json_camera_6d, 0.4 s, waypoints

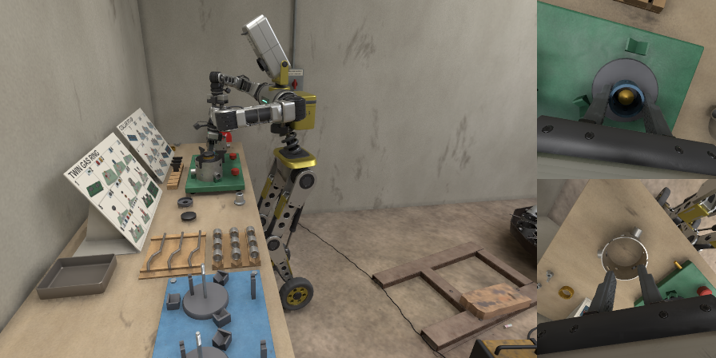R -283 -356 1739, -1 92 40, 90 18 -39, 33. L -292 -125 1533, -21 91 36, -15 -39 91, 44. Base. Camera 571, 1 -92 -40
{"right": {"position": [-0.283, -0.356, 1.739], "rotation": [0.427, -0.360, 0.829, 0.904, 0.176, -0.390], "gripper": 0.033}, "left": {"position": [-0.292, -0.125, 1.533], "rotation": [-0.966, -0.134, -0.223, -0.155, -0.392, 0.907], "gripper": 0.044}, "base": [0.000, 0.000, 0.000]}

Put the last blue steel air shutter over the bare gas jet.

{"right": {"position": [-0.283, -0.356, 1.739], "rotation": [0.435, -0.358, 0.826, 0.900, 0.179, -0.397], "gripper": 0.033}, "left": {"position": [-0.292, -0.122, 1.534], "rotation": [-0.966, -0.134, -0.223, -0.155, -0.392, 0.907], "gripper": 0.034}, "base": [0.000, 0.000, -0.001]}
